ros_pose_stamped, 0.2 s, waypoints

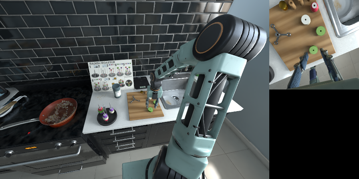R 447 -77 77, 0 0 -100, -17 -99 0, 52. Base. Camera 3 123 670, 74 -11 -67, -14 -99 0
pose: {position: {x: 0.4468, y: -0.0766, z: 0.0773}, orientation: {x: 0.996, y: -0.086, z: 0.002, w: 0.000}}
gripper: {position: 0.0521}
base: {forward: 0.0000, left: 0.0000, turn_left: 0.000}

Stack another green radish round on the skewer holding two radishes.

pose: {position: {x: 0.4474, y: -0.0761, z: 0.0739}, orientation: {x: 0.996, y: -0.086, z: 0.002, w: 0.000}}
base: {forward: -0.0001, left: -0.0001, turn_left: 0.000}
